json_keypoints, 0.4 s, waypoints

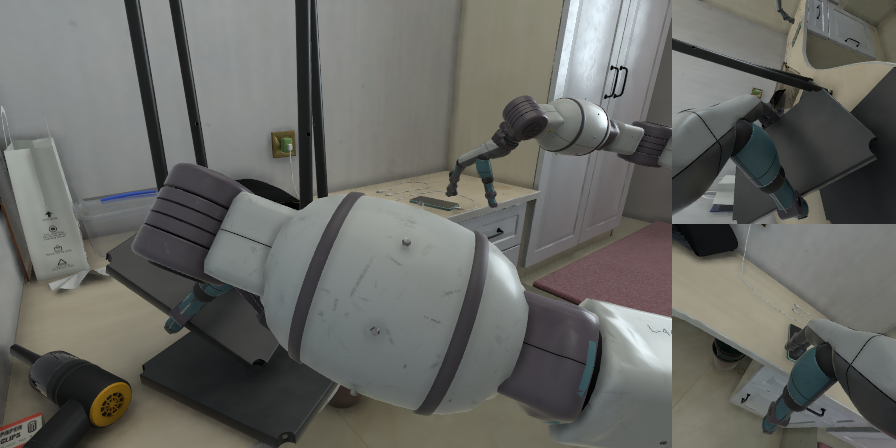R 855 141 854, 0 0 -100, 100 0 0, 119, tips 21 -14 152, 30 130 154, 6 130 155. L 685 931 898, 62 23 -75, -54 82 -20, 119, tips 22 23 147, 30 -139 148, 6 -138 150. Camera 174 1062 1168, 78 -52 -34, -56 -83 -1
{"right": {"points": [855.8, 140.8, 974.4, 785.8, 140.9, 854.6, 924.8, 140.8, 854.1], "thumb": [21.3, -13.6, 151.9], "index": [30.0, 129.6, 153.6], "middle": [5.7, 130.3, 154.5]}, "left": {"points": [610.2, 902.6, 987.9, 647.3, 987.5, 884.8, 722.6, 873.9, 911.9], "thumb": [22.1, 22.9, 146.6], "index": [30.1, -138.6, 148.1], "middle": [6.2, -138.0, 150.5]}}

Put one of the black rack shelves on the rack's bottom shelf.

{"right": {"points": [855.6, 140.6, 974.5, 785.7, 140.7, 854.7, 924.7, 140.7, 854.2]}, "left": {"points": [617.2, 899.1, 994.1, 669.8, 990.7, 904.2, 744.3, 879.6, 942.1], "thumb": [21.0, 11.6, 149.6], "index": [29.9, -128.8, 151.4], "middle": [5.9, -131.0, 151.7]}}
